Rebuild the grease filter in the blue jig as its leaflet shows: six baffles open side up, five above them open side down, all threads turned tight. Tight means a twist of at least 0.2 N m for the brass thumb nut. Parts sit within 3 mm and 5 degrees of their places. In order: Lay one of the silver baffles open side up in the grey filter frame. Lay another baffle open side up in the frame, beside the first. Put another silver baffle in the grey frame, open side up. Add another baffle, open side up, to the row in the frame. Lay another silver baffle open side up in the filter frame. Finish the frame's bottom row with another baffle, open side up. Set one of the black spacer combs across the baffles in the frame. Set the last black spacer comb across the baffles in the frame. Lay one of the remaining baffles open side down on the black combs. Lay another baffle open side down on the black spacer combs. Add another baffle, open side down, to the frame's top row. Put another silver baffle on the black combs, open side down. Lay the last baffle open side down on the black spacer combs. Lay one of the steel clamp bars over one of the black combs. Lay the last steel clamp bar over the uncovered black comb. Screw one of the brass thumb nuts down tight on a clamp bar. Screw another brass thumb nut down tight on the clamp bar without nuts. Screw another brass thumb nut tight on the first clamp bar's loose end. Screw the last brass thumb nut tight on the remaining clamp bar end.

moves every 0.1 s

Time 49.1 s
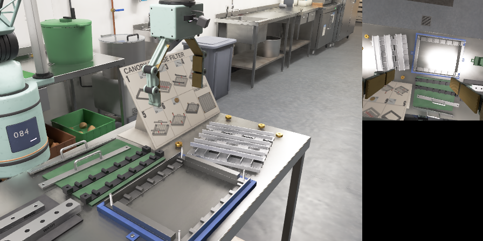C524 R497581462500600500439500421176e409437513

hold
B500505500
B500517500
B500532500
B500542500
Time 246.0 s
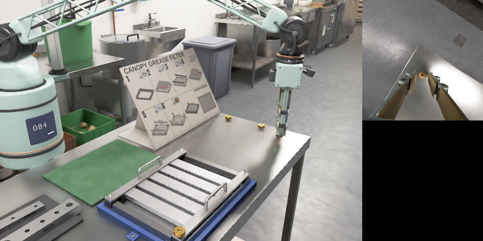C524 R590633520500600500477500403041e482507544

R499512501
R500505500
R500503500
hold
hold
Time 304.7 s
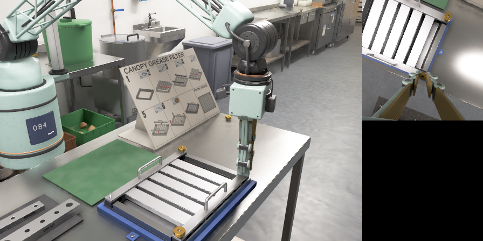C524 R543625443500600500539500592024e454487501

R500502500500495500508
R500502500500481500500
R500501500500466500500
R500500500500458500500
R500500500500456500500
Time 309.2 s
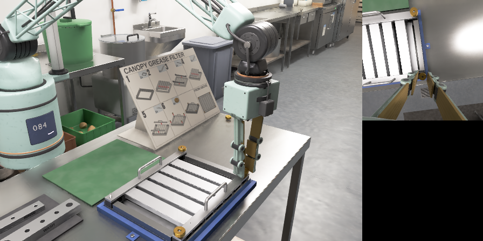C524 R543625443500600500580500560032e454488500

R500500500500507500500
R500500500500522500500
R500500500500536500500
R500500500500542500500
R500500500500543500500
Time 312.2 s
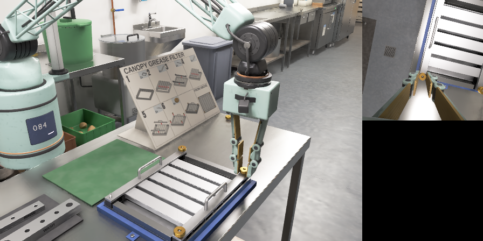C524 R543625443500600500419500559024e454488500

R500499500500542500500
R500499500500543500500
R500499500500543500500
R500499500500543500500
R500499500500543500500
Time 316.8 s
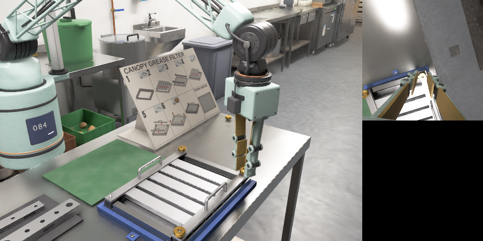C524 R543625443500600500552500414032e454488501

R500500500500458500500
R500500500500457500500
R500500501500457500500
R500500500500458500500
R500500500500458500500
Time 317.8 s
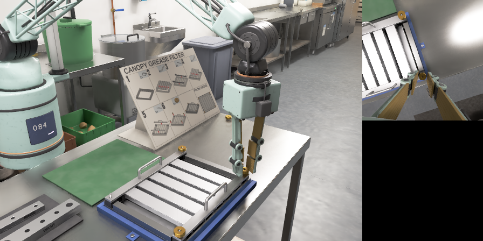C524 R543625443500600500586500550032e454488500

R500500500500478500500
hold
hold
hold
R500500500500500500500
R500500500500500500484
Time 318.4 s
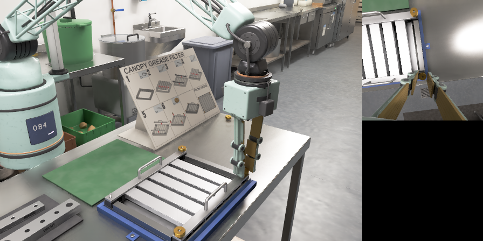C524 R543625443500600500580500561032e454488500

R500500500500501500500
R500500500500507500500
R500500500500522500500
R500500500500536500500
R500500500500543500500
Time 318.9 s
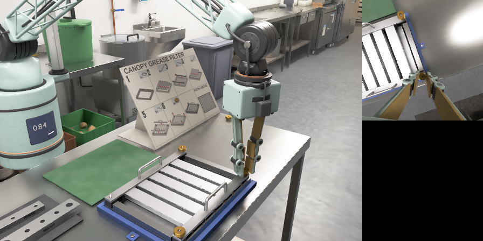C524 R543625443500600500593500536024e454488500

R500500500500543500500
R500499500500543500500
R500499500500543500500
R500499500500543500500
R500499500500542500500
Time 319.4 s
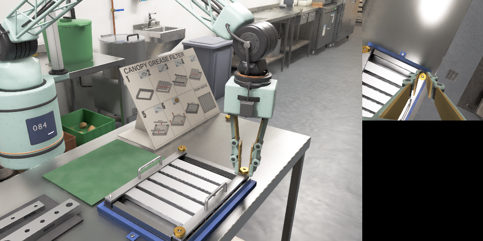C524 R543625443500600500591500459024e454488500

R500499500500542500500
R500499500500543500500
R500499500500543500500
R500499500500542500500
R500499500500542500500
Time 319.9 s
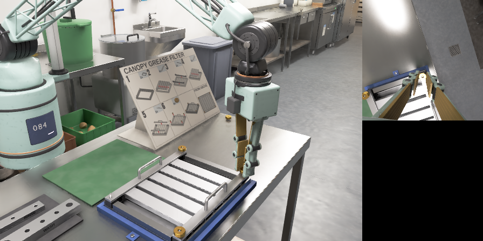C524 R543625443500600500536500407024e454488500

R500499500500543500500
R500499500500543500500
R500499500500542500500
R500499500500542500500
R500499500500543500500
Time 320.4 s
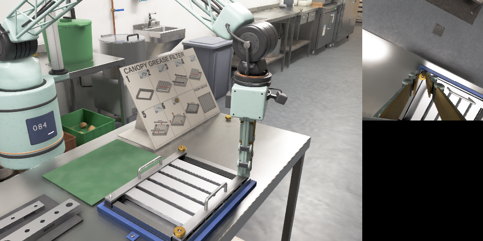C524 R543625443500600500460500408024e454488500

R500499500500543500500
R500499500500543500500
R500499500500542500500
R500499500500542500500
R500499500500543500500
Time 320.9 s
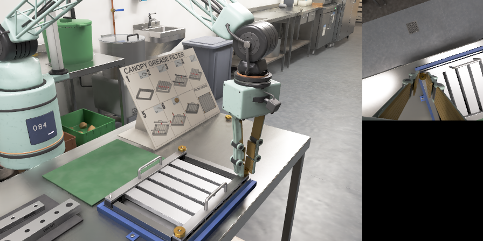C524 R543625443500600500407500463024e454488500

R500499500500543500500
R500499500500542500500
R500499500500542500500
R500499500500543500500
R500499500500543500500
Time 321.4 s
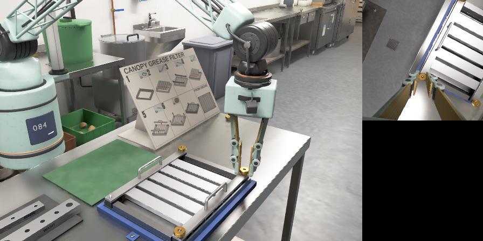C524 R543625443500600500408500539024e454488500

R500499500500543500500
R500499500500542500500
R500499500500542500500
R500499500500543500500
R500499500500543500500
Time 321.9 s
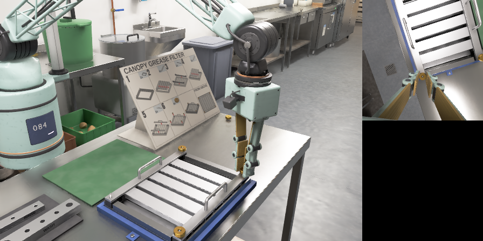C524 R543625443500600500462500592024e454488500

R500499500500543500500
R500499500500542500500
R500499500500542500500
R500499500500535500500
R500499500500519500500
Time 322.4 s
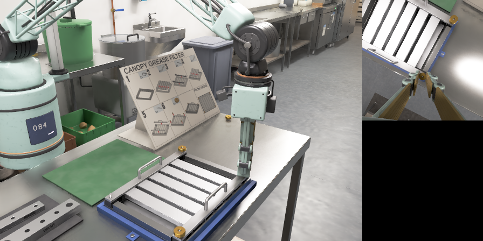C524 R543625443500600500534500594024e454488500

hold
hold
R500499500500499500510
R500499500500495500508
R500499500500481500500
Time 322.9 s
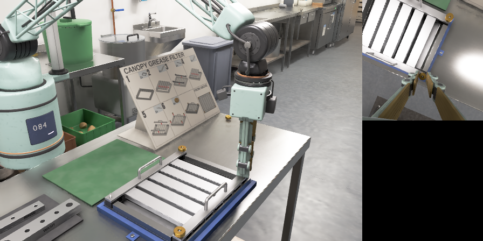C524 R543625443500600500534500594032e454488500

R500499500500466500500
R500500500500458500500
R500500500500457500500
R500500500500457500500
R500500500500457500500
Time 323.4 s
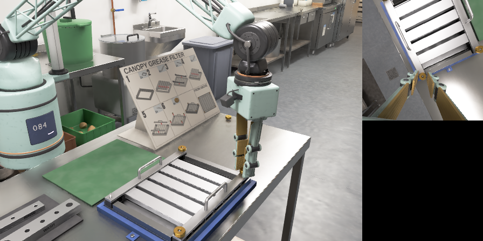C524 R543625443500600500460500592032e454488500

R500500500500457500500
R500500500500458500500
R500500500500458500500
R500500500500458500500
R500500500500457500500
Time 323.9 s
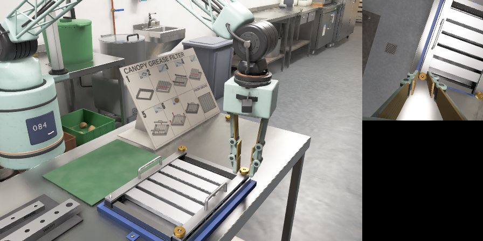C524 R543625443500600500407500537032e454488501

R500500500500457500500
R500500500500458500500
R500500500500458500500
R500500500500457500500
R500500500500457500500
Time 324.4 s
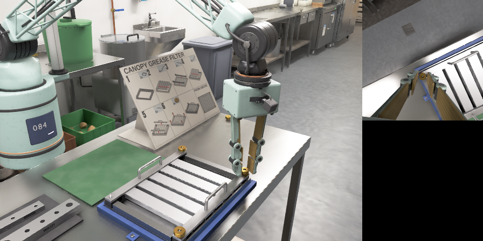C524 R543625443500600500408500461032e454488500

R500500500500458500500
R500500500500458500500
R500500500500458500500
R500500500500458500500
R500500500500457501500
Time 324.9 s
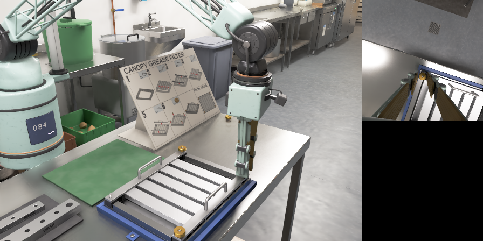C524 R543625443500600500462500408032e454488500

R500500500500457500500
R500500500500457500500
R500500500500458500500
R500500500500458500500
R500500500500458500500
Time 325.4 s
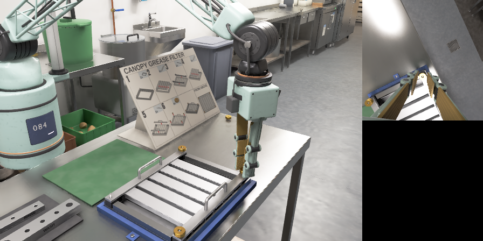C524 R543625443500600500538500407032e454488500

R500500500500457500500
R501500500500457500500
R500500500500458500500
R500500500500458500500
R500500500500458500500
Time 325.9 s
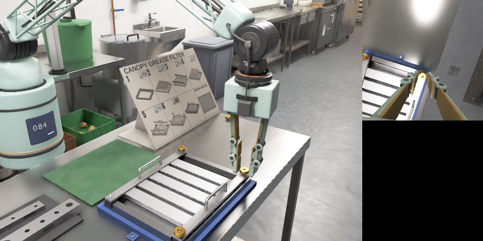C524 R543625443500600500592500461032e454488500

R500500500500457500500
R499500500500457499500
R500500500500458499500
R500500500500458500500
R500499500500457500500
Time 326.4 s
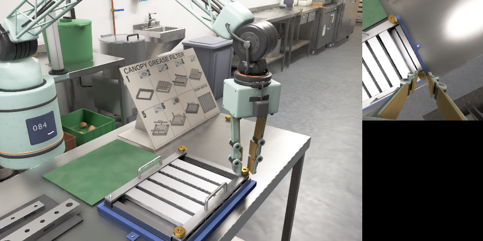C524 R543625443500600500593500537032e454488500

R500500500500462500500
R500500500500478500500
hold
hold
hold
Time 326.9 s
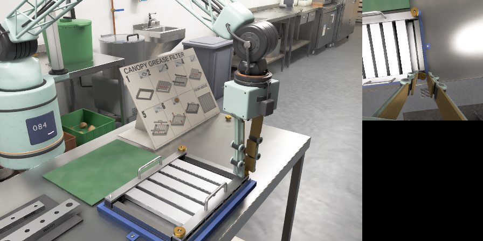C524 R543625443500600500579500561032e454488500

R500500500500502500484
R500500500500505500500
R500500500500519500500
R500500500500534500500
R500500500500542500500
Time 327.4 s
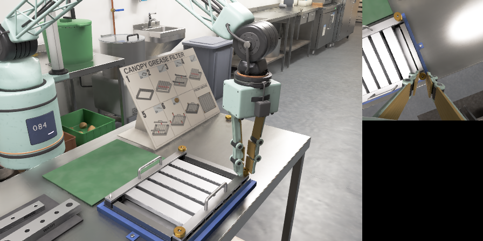C524 R543625443500600500595500531024e454488500

R500500500500543500500
R500500500500543500500
R500500500500542500500
R500500500500542500500
R500500500500543500500
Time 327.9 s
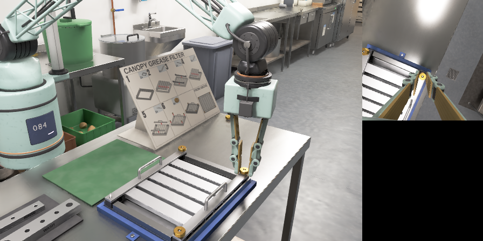C524 R543625443500600500589500455024e454488500

R500500500500543500500
R500500500500543500500
R500500500500542500500
R500500500500542500500
R500500500500543500500
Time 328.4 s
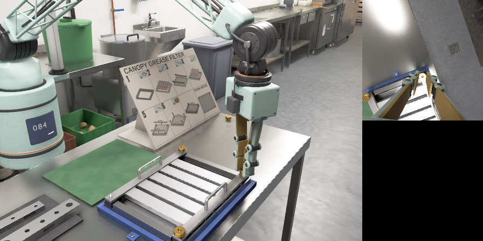C524 R543625443500600500532500405024e454488500

R500500500500543500500
R500500500500542500500
R500500500500542500500
R500499500500543500500
R500499500500543500500
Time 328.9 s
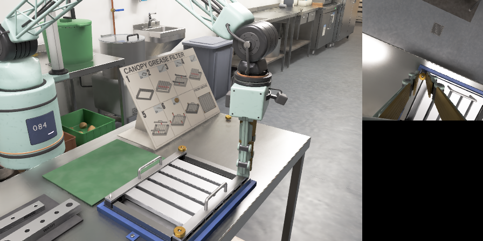C524 R543625443500600500456500410024e454488500

R500499500500543500500
R500499500500542500500
R500499500500542500500
R500499500500543500500
R500499500500543500500
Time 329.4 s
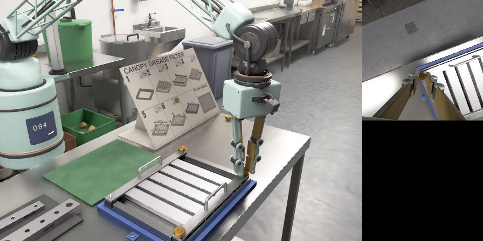C524 R543625443500600500405500468024e454488500

R500499500500543500500
R500499500500542500500
R500499500500542500500
R500499500500543500500
R500499500500543500500
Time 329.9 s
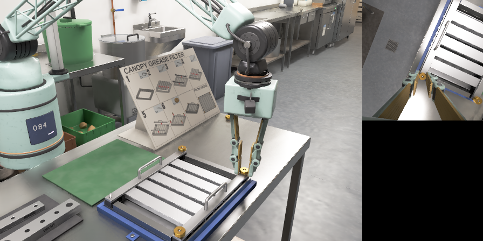C524 R543625443500600500410500544024e454488500

R500499500500542500500
R500499500500542500500
R500499500500543500500
R500499500500543500500
R500499500500542500500
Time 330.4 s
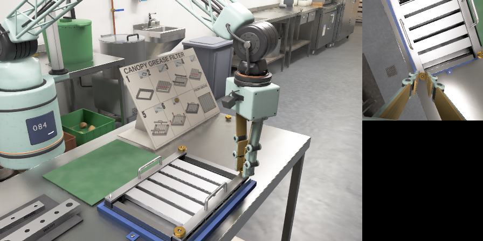C524 R543625443500600500466500594024e454488500

R500499500500542500500
R500499500500543500500
R500499500500543500500
R500499500500537500500
R500499500500522500500
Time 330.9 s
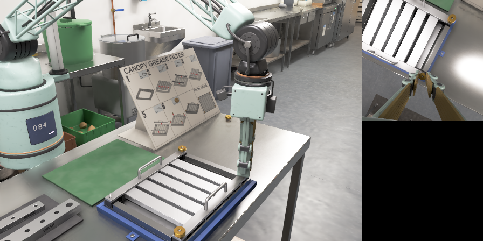C524 R543625443500600500536500593024e454488500

hold
hold
R500499500500499500510
R500499500500495500508
R500499500500481500500
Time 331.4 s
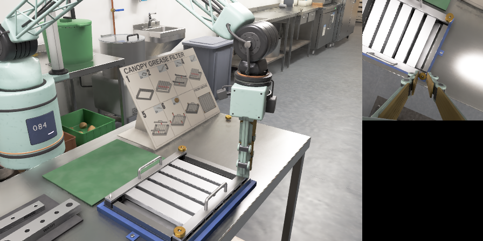C524 R543625443500600500533500594033e454488501

R500500500500466500500
R500500500500458500500
R500500500500457500500
R500500500500457500500
R500501500500457500500
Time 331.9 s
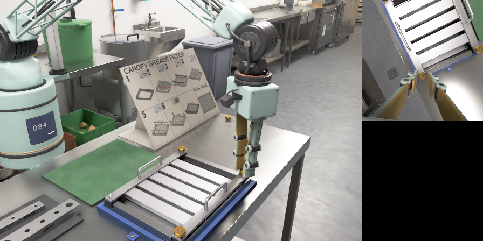C524 R543625443500600500460500592032e454488501

R500500500500457500500
R500499500500457500500
R500500500500457500500
R500500500500457500500
R500500500500457500500
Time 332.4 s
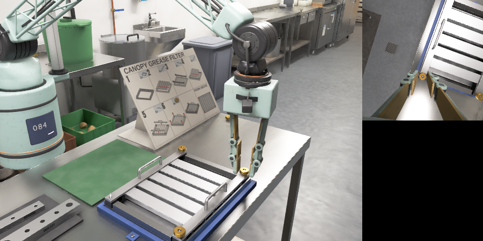C524 R543625443500600500407501536032e454487501

R500500500500457501500
R500500500500457501500
R500501500500458500500
R500500500500458500500
R500500500500457500500
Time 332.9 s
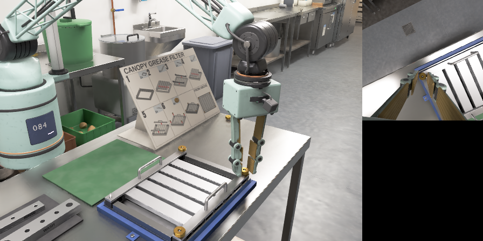C524 R543625443500600500408500460033e454488500

R500500500500457500500
R499499500500457500500
R500500500500457500500
R500500500500457500500
R500500500500458500500
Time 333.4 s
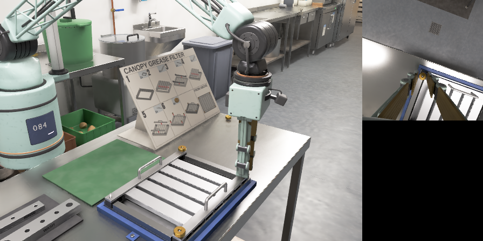C524 R543625443500600500464500407033e454488500

R500500500500458500500
R500500500500457500500
R500500500500457500500
R500499500500457500500
R500500500500457500500
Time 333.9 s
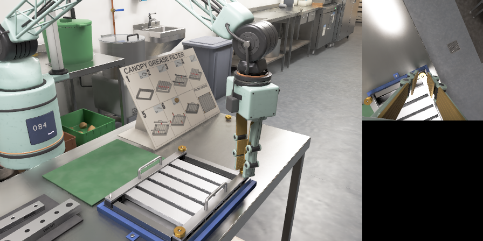C524 R543625443500600500541500409032e454488500

R500501500500458500500
R500500500500458500500
R500500500500457500500
R500500500499461500500
R500500500499476500500
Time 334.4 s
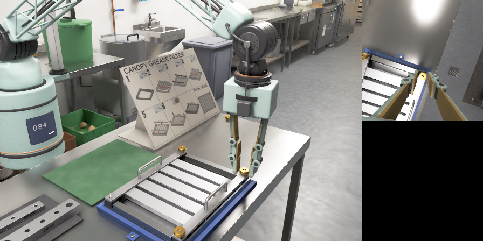C524 R543625443500600500591500459033e454488500

R500500500500492500500
hold
hold
hold
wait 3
R501501500500501500468
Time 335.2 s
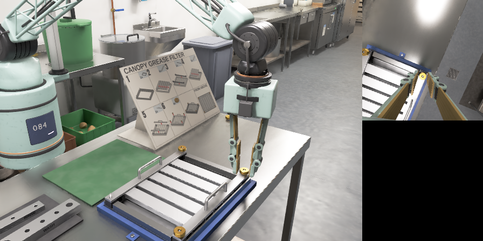C524 R543625443500600500592500461033e454488500

R501501500500505500500
R500500500500519500500
R500500500500534500500
R500500500500541500500
R500500500500543500500
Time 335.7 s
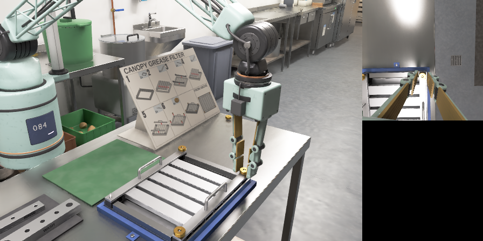C524 R543625443500600500563500422032e454488500

R500500500500543500500
R500500500500543500500
R500500500500542500500
R500500500500542500500
R500500500500543500500
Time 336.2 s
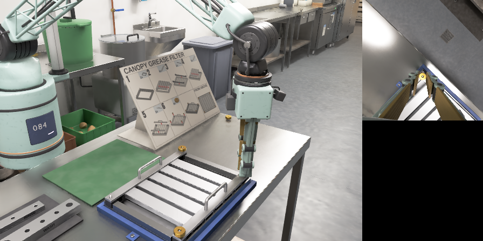C524 R543625443500600500489500401024e454488500

R500500500500543500500
R500500500500543500500
R500500500500543500500
R500500500500543500500
R500500500500543500500
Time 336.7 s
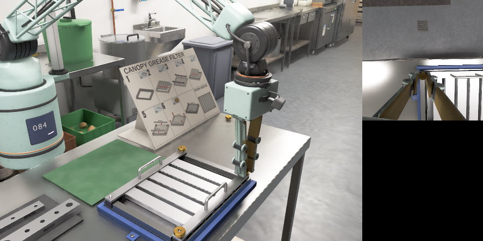C524 R543625443500600500422500437024e454488500

R500500500500543500500
R500500500500542500500
R500500500500542500500
R500500500500543500500
R500500500500543500500
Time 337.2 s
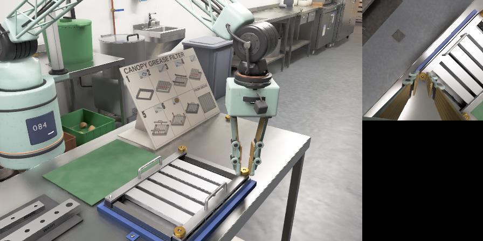C524 R543625443500600500401500510024e454488500

R500500500500543500500
R500500500500543500500
R500500500500541500500
R500500500500526500500
R500499500500510500500
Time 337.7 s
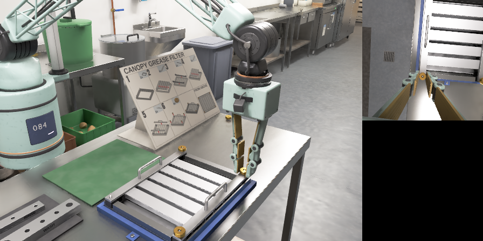C524 R543625443500600500424500566024e454488500

hold
hold
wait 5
R500499500500515500500
R500499500500527500500
R500499500500522500500
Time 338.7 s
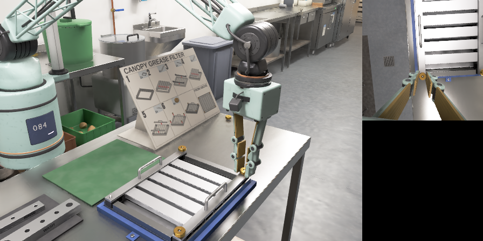C524 R543625443500600500438500579024e454488500

hold
R500499500500503500500
hold
hold
R500499500500501500516
hold
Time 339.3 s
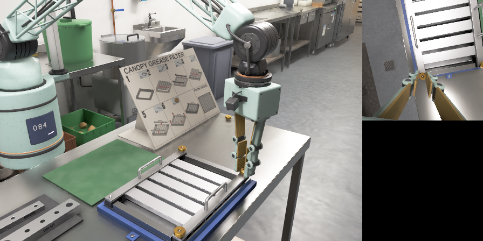C524 R543625443500600500444500583024e454488500

hold
hold
hold
hold
R500498501
R500486503
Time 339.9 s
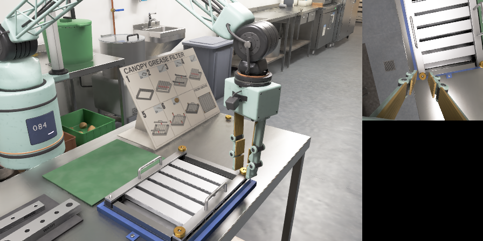C524 R543625443500600500445500583040e454488500

R500473508
R501469526500499500500
R502476545500495500500
R503487560500483501500
R502494563500469501500
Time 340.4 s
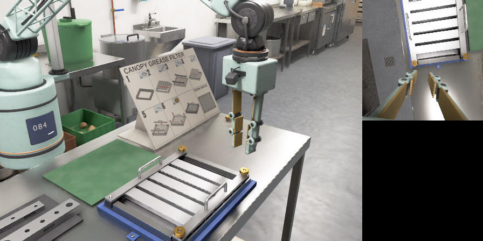C524 R544613460501600499436501577040e452475512

R503501564500461501500
R502501564501458501500
R503499564501458501500
R503500564501458501500
R503500564501458501500
